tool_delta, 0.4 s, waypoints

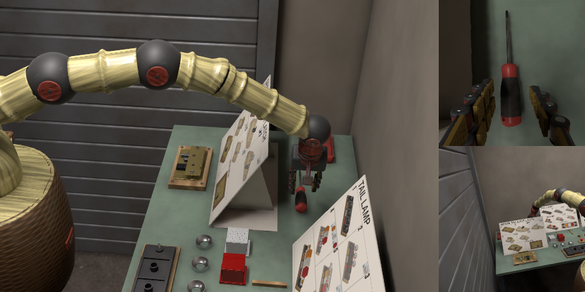R 242 1004 1166, 4 94 34, 99 0 -11, 47. Base. Camera 1078, 0 59 80, 100 0 0

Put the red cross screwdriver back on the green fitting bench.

R554501351500500500500 B500500500
